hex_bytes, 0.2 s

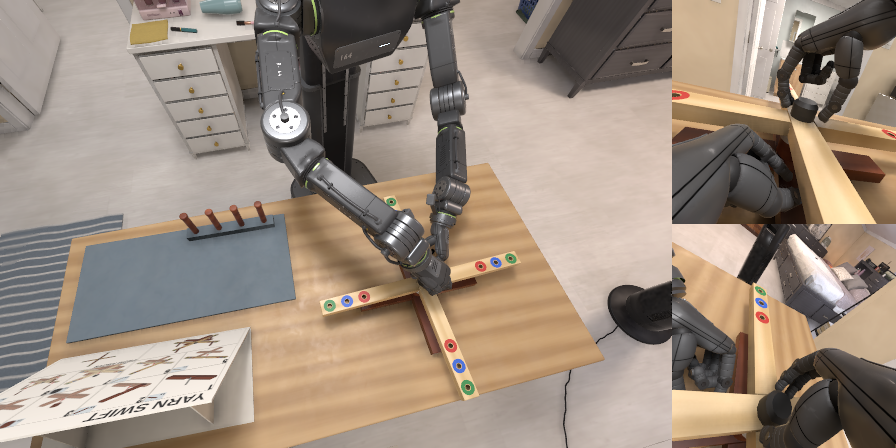R 210 673 230, -2 100 0, 94 2 -35, 36, tips 12 15 104, 20 63 105, 5 64 105, -8 34 54, -18 33 47. L 209 737 294, -73 57 -38, -46 0 89, 4, tips 13 -28 105, 13 -51 106, 5 -37 62, -8 -34 55, -18 -33 50. Base. Camera 767, 1 88 48, 100 -1 0

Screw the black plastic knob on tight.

7FB7FC8037FA8016678DB8008008008008008008008008008008008008007FD80D800800800800800800ED18028057F4800800800800800800800800800800800800800800800
